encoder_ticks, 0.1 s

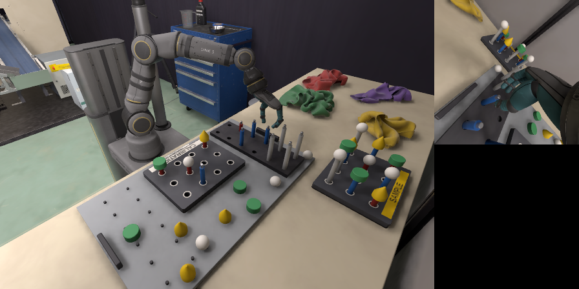R joints -76 13 -42 90 -12 49 37, 467 271 114, 0 0 -100, 100 9 0, 27, tips 12 20 105, 20 59 105, 5 59 105. Torso joints 431. Base. Camera 799 -297 514, -57 55 -61, 70 71 -1
1187,2200,1566,3068,1907,2607,2469,27,12,20,105,20,59,105,5,59,105,431,0,0,2048

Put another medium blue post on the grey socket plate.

1184,2202,1565,3101,1900,2574,2483,24,12,22,105,20,57,105,5,57,105,431,0,0,2048
